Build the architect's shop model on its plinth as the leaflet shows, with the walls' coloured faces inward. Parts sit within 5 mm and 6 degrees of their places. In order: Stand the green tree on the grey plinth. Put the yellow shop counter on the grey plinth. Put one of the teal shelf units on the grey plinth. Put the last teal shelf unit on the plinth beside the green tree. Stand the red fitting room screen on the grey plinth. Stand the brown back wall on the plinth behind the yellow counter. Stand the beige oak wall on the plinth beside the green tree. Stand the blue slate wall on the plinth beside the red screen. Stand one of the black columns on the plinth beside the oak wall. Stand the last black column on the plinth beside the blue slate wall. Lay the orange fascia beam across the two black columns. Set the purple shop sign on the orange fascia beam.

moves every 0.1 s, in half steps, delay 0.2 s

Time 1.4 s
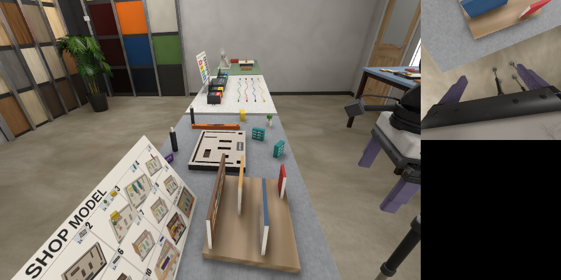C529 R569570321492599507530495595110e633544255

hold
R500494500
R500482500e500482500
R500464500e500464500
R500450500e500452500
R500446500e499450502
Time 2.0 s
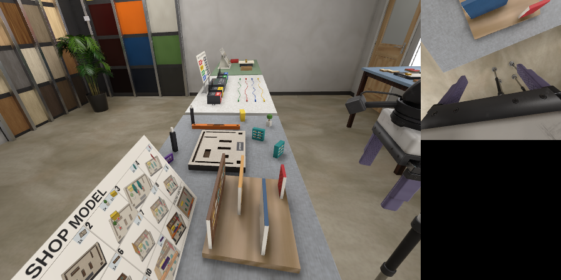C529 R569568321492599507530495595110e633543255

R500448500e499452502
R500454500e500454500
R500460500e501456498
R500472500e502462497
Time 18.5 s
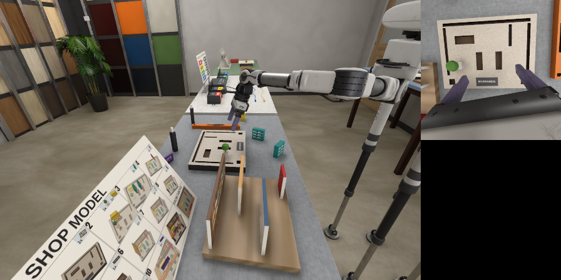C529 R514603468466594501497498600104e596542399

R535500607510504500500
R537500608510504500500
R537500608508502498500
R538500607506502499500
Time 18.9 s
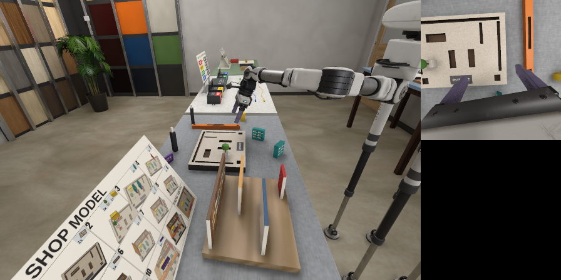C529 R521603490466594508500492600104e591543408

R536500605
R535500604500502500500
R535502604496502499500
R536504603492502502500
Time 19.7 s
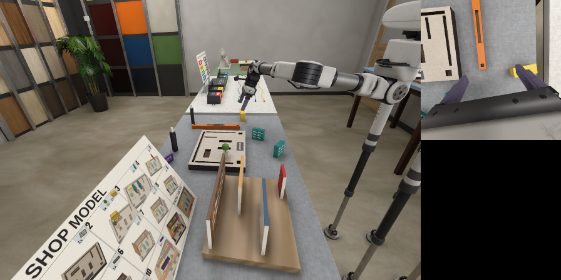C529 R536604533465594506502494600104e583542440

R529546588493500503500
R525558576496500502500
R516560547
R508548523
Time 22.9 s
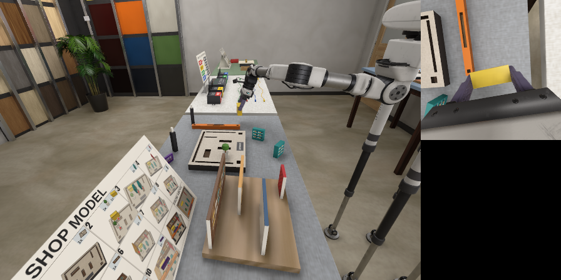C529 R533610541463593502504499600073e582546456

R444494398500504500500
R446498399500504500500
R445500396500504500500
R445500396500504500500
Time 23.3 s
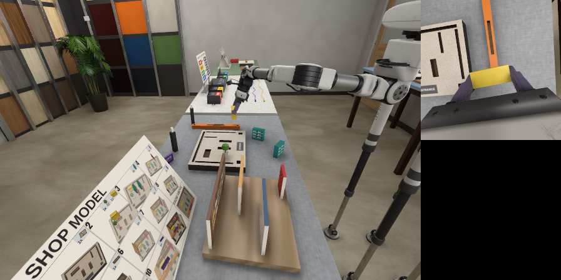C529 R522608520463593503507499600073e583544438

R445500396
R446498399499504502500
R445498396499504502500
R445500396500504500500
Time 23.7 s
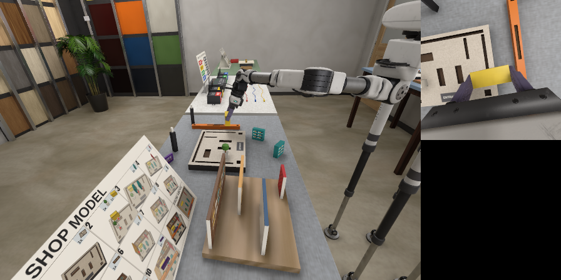C529 R511608499463593504509499600073e585545424

R445500396500504500500
R444502398500504500500
R444502398499504502500
R445506396
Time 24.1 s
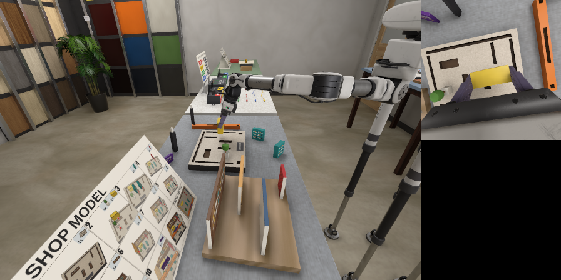C529 R500608478463593505512500599073e588547414

R447510398500502500500
R447518400500502500500
R451526410500504500500
R464536439
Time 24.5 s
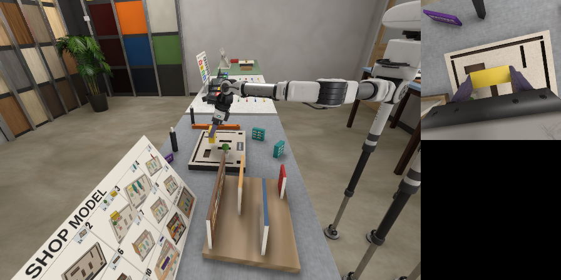C529 R489610457463593505514500599073e589551409

R483538469
R496528492
R499512497
hold
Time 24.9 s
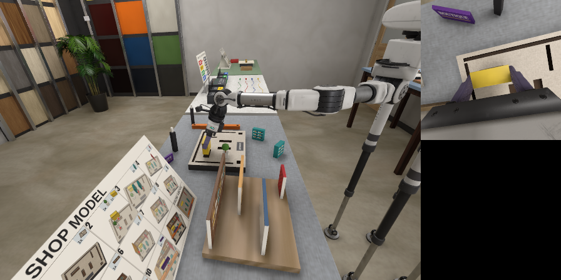C529 R483617445463593506516500599073e589557409

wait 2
R500502500
R500504500501500503500
R500508500
R500508500
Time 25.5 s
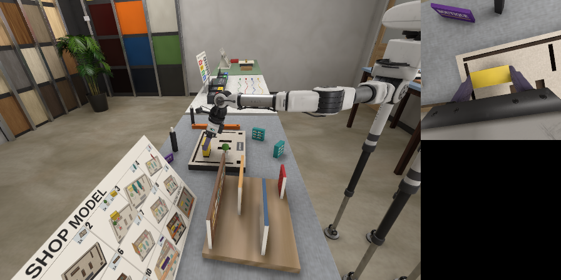C529 R483618445463593506516500599073e589558408

R500510500
R500510500
R500510500
R500512500
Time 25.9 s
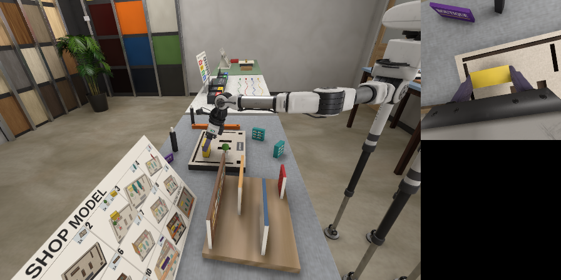C529 R482619445462592506516500599073e589559408

R497514501
R499510502
R499508502
R500506500
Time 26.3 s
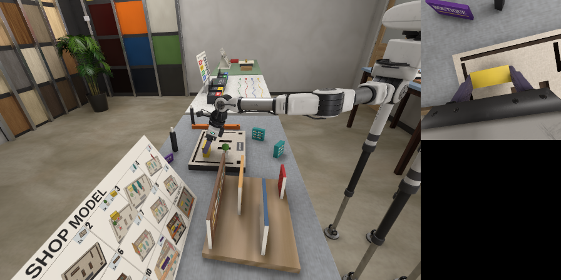C529 R483622445462592506516500599073e589560408

hold
hold
R498504499500500500514
hold
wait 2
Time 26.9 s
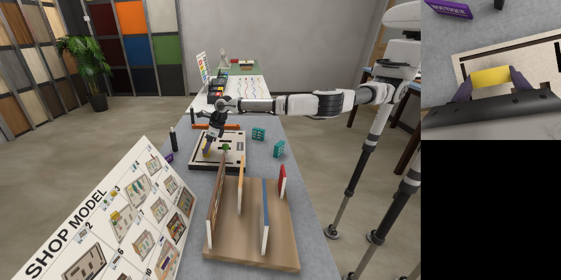C529 R482622445462592506516500599073e589560408

hold
hold
hold
hold
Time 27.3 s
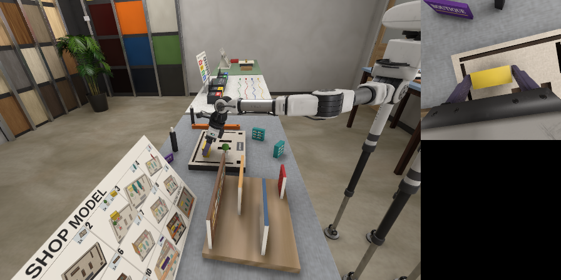C529 R482623445462592506516500599087e589561408

R502478501
R506456502500500500464
R520434509500504500500
R541434521498506499500
R567448534497508498500
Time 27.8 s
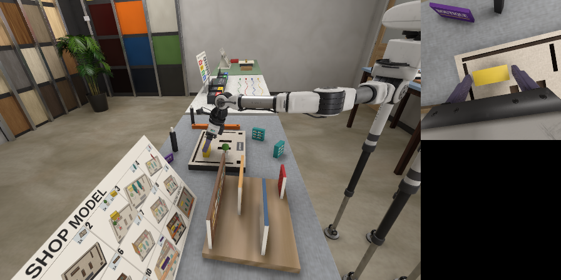C529 R483617446462592506516500599087e589559408

R586470545497510498500
R595486549497514498500
R596494552495514497500
R596498552495516497500
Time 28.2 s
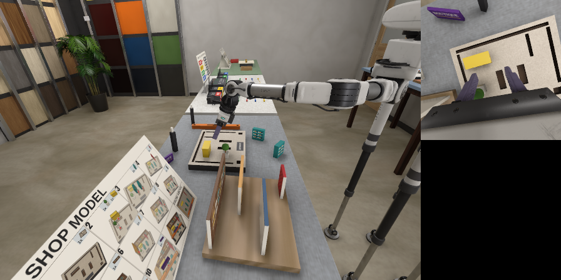C529 R497608453462592506522502598052e594550400

R597502553495516497500
R598502551497516498500
R597502553499516497500
R597502553502516494500
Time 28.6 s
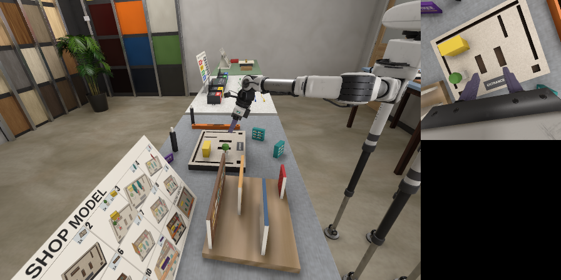C529 R516608464464593507532505594051e599545394

R597502553503518495500
R597506553503518495500
R596514552505516496500
R590526550505514496500
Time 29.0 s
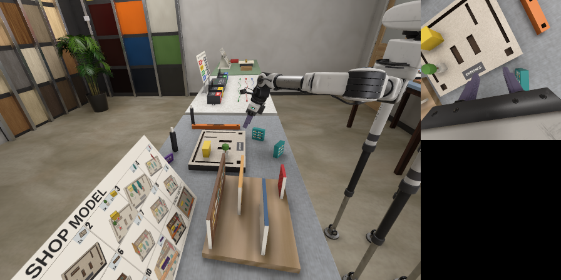C529 R536608474467594512543504590051e603542391

R580536543502512497500
R554542530502508497500
R529540518501506498500
R510526507
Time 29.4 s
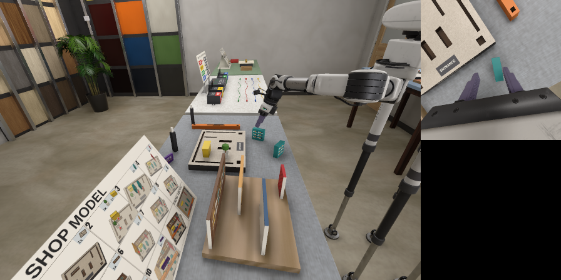C529 R553614484471594517552501586051e603542390

hold
hold
hold
R495514504
R491530506500498500500
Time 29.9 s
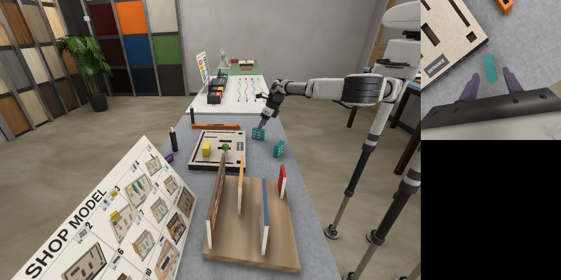C529 R555618485471594518553500585051e602545391

R487542508
R485542507500498500465
R488534506
R492524504
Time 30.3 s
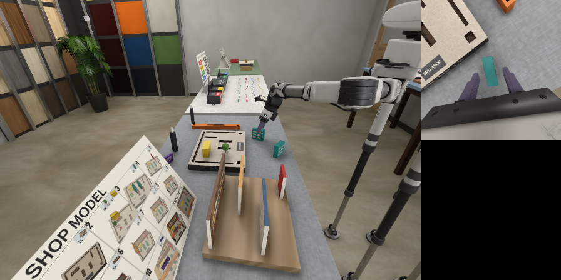C529 R554623486471594517552500585051e600548392

R496512502
hold
hold
hold
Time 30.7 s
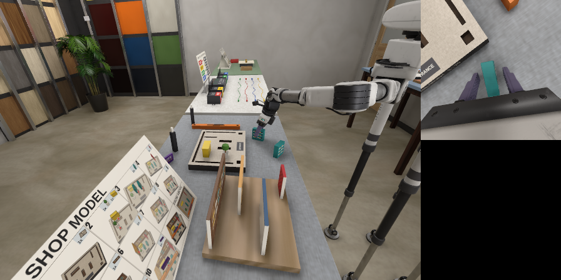C529 R552628487471594517552500585051e598551394

hold
hold
hold
hold
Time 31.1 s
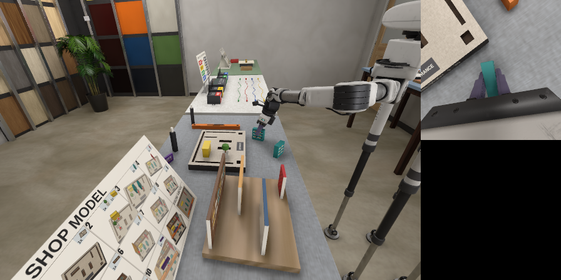C529 R552628487471594517552500585022e598551394

R500500500500500500493
R500500500500500500504
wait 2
R500480500
R497458501500498500500
R483432493500492500500
R465420488500486500500
R437432478500482500500
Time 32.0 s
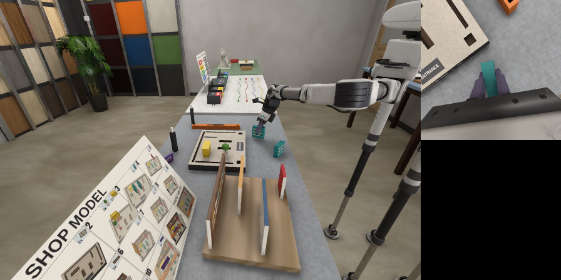C529 R552623487471594517551500586021e599549394

R414454472500478500500
R400478469500476500500
R395490469500474500500
R395500466499474502500
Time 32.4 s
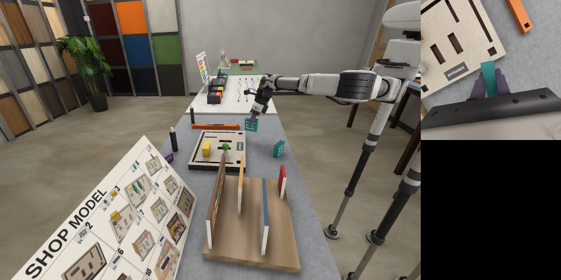C529 R538611482469594513539500592021e599543395

R395504466499476502500
R398514468499480502500
R408524471499482502500
R438534481499488502500
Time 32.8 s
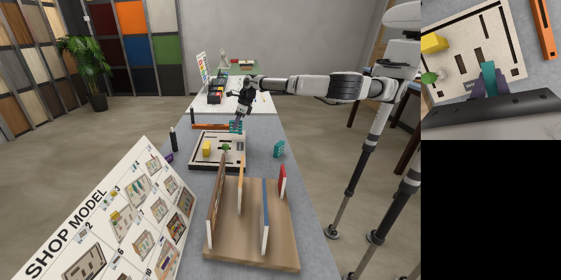C529 R517611476468594508523500597021e595545401

R468538490501492503500
R490528498
R498514499
hold
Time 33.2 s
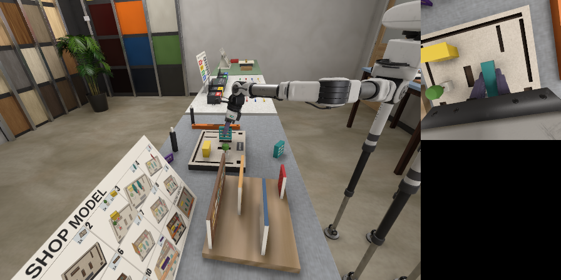C529 R506617472467594505515500599021e591550406

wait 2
R500502500
R500504500
R500508500
R502508501
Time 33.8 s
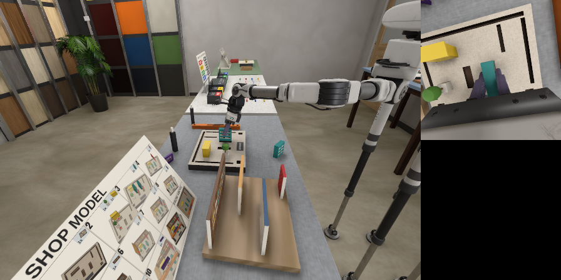C529 R506618472466594505515500599021e591551406

R502510501
R500508500
R500510500
R500510500
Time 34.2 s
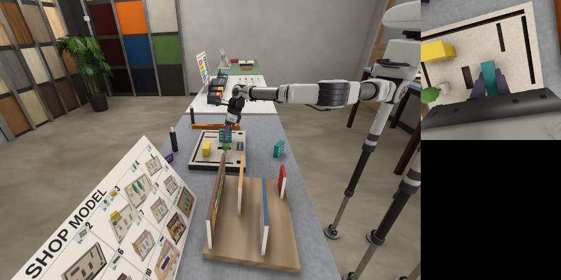C529 R506620472466594505515500599021e590552406

R500512500
R500512500
R500510500
R500506500
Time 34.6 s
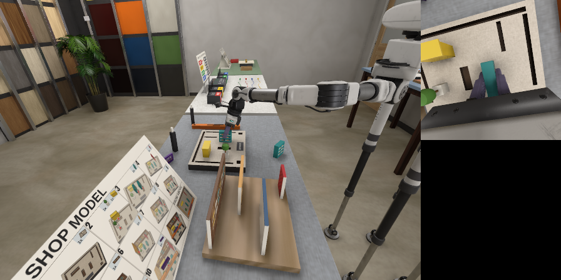C529 R506622472466594505515500599021e590553407

hold
hold
R500504500500500500514
hold
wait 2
